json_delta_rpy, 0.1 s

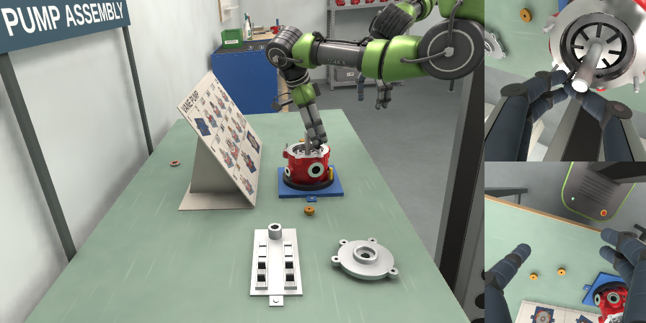R 161 -194 1000, 0 0 -100, -47 88 0, 82, tips 0 -51 145, 12 49 146, -12 49 146. L 319 77 983, -33 35 -88, -3 -93 -36, 0, tips 0 7 144, 12 -6 146, -12 -3 145. Base. Camera 328 933 1319, 20 -89 -41, -98 -18 -9

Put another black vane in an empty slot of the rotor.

{"right": {"grip": 0.66}, "left": {"position": {"x": 0.3, "y": 0.3, "z": -0.2}}}
